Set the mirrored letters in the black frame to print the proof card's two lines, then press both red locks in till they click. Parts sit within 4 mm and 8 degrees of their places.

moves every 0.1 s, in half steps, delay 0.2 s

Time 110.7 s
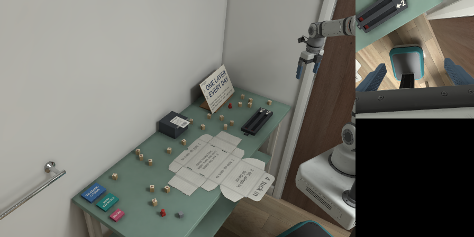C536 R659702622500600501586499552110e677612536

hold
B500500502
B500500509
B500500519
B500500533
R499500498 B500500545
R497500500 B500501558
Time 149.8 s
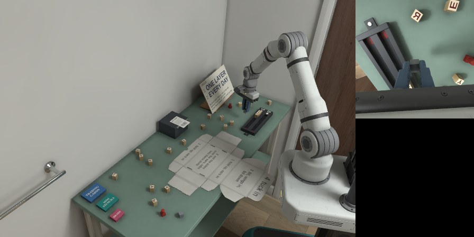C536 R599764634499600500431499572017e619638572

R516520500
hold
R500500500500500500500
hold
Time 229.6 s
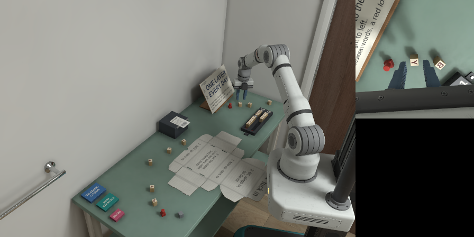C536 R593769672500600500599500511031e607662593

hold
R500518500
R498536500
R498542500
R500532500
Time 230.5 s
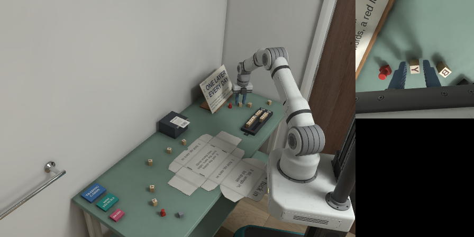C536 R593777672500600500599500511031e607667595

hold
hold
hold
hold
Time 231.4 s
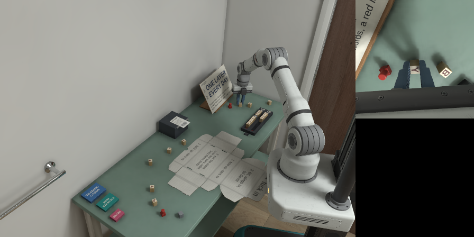C536 R593777672500600500599500511017e607667595

R509432483500474502500
R515436466498452502500
R521458453500432500500
R524486447500422500500
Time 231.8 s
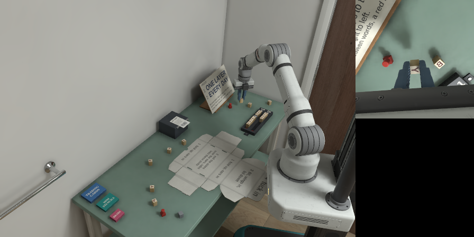C536 R594766668499600500596501528017e609657591

R524500445500418500500
R524500445498418500500
R524498443500416500500
R524500443500416500500
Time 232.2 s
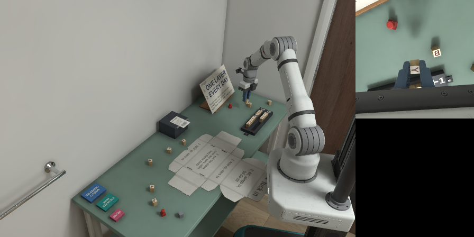C536 R599764657500600500565500576017e611648584

R524500443500416500500
R524500445498418500500
R524498445500418502500
R524498445500416502500
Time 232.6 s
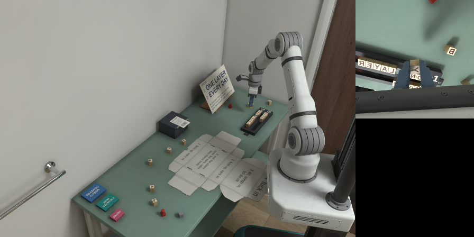C536 R604764645500600500511500599017e614641578

R524500443500416500500
R524500445500418500500
R524500447500420500500
R524502449500424500500
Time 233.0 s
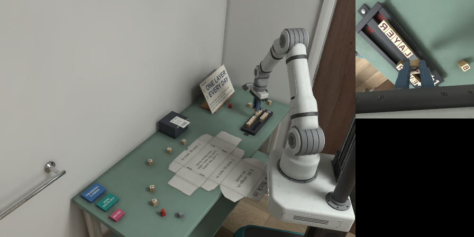C536 R609764634500600500453500588017e616635573

R518514460498442500500
R509522477498464500500
R503518490500482500500
hold
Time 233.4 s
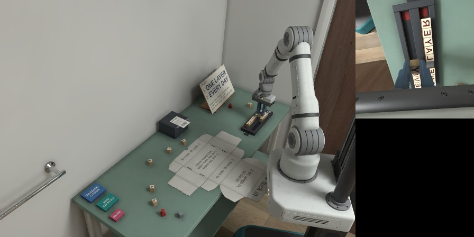C536 R613766625500600500421500561017e618633570

R500500498500500500500
hold
R500504500
R500514500
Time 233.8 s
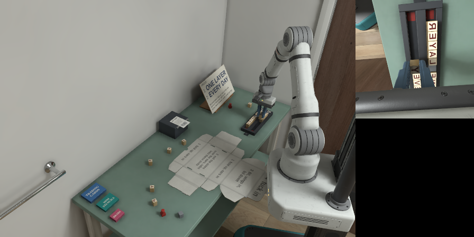C536 R613767625500600500419500559017e618633571

R500526498
R500530500
R500528500
R502522502
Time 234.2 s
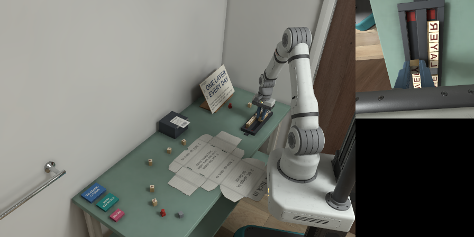C536 R613772625500600500419500559017e618635573

R503516505
R501510504
R500506500
hold
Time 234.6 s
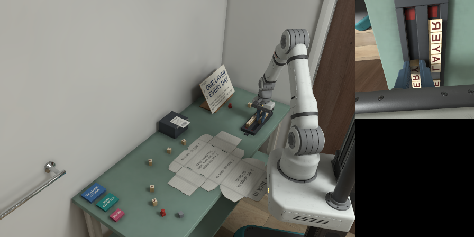C536 R613775626500600500419500559017e618638576

hold
R500504500500500500514
hold
hold
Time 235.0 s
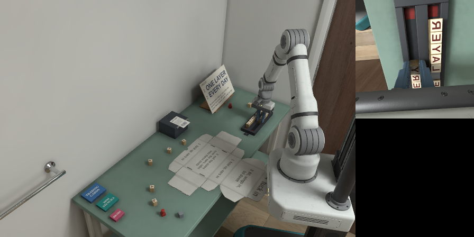C536 R613775626500600500419500559018e618638576

hold
R498484498
R497462495
R480452471500502500500
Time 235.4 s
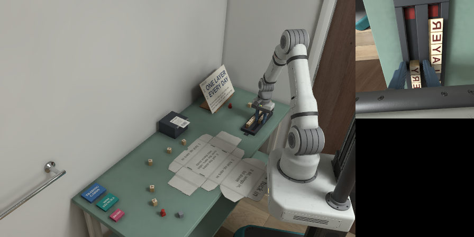C536 R613775625500600500419500559031e618637576

R455460435500506500500
R433476405500508500500
R423488392500510500500
R421496388498510500500
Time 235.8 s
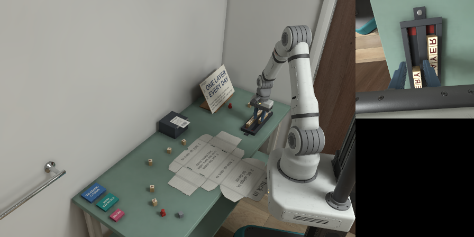C536 R605767614500600501421500562031e613629565

R421500388498510500500
R421502388498510500500
R421500388500510500500
R421500388500510502500
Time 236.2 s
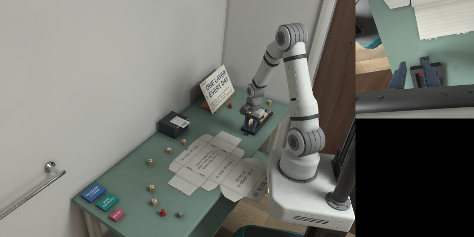C536 R588767591501600500426501567031e604624554

R421500388500510502500
R421500390498510500500
R419500389498510500500
R419500387500510502500
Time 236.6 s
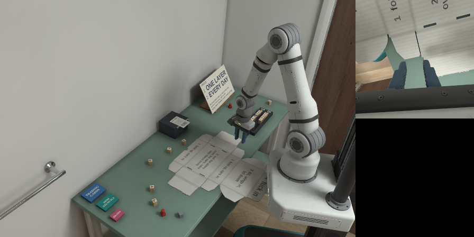C536 R572767567501600500431500573031e593621542

R419500387500510502500
R419500389498508500500
R419500389498510500500
R417500389500510502500
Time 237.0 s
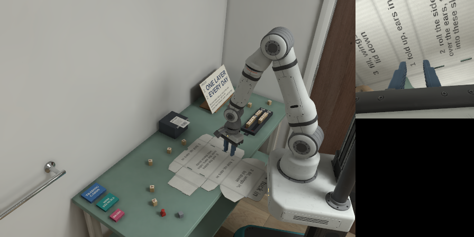C536 R555767544501600500436500577031e584621528

R419500387500510502500
R417500389498510502500
R417500389498510500500
R417502389498510500500
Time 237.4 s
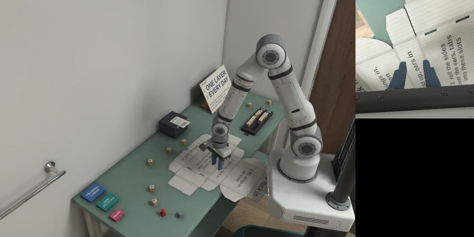C536 R538767521500600501442500582031e576623514

R415502387498510502500
R417500387498510502500
R417500387500510500500
R417500389500510500500
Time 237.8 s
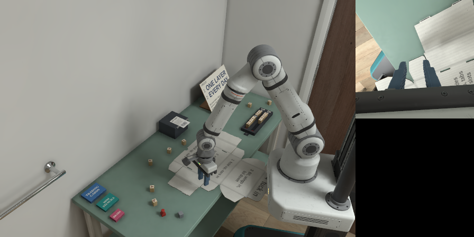C536 R521767498500600500448500586031e568627501

R419502391498508500500
R434510410498508502500
R454520439
R474522468
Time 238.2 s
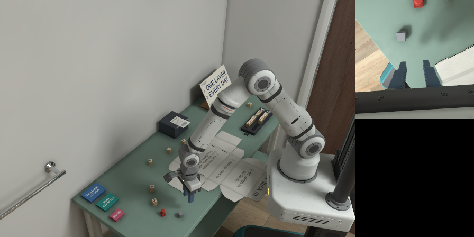C536 R506767476500600500454500589031e560635490

R490512486
hold
hold
hold
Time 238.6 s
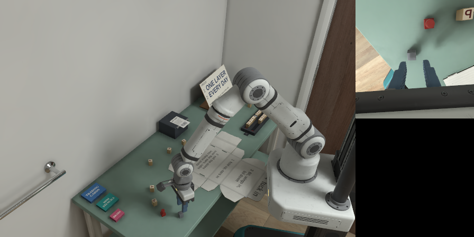C536 R503770471500600500454500589031e558638487

R502478502503502496500
R504452503505502491500
R504424503511500479500
R505410505514500470500
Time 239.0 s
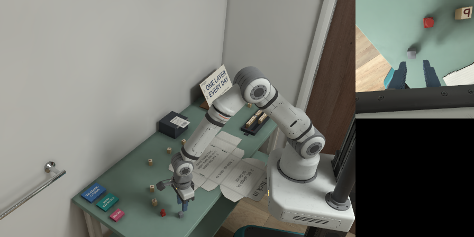C536 R503766472503600501455500589031e559636487

R505420505514500472500
R506440503511500477500
R504468501
hold
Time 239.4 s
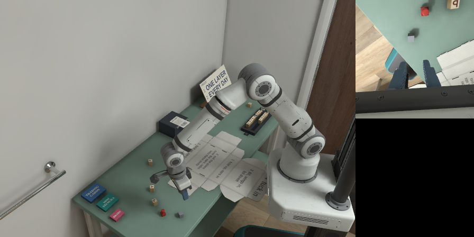C536 R504750473521597510455500589031e561635487

hold
hold
R498522498497500506500
R497548495494500513500
R493578491489502523500
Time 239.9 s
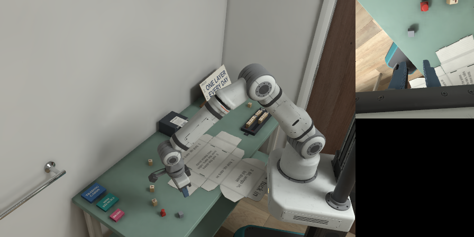C536 R504749472522597511455500589031e561635487

R490592488486504528500
R492582489488504527500
R495556493491502519500
R499528496495500509500
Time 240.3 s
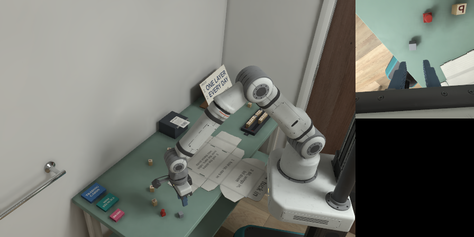C536 R502765471507600503457500590031e558638486

R498510500497500504500
R500500500
hold
R500500500
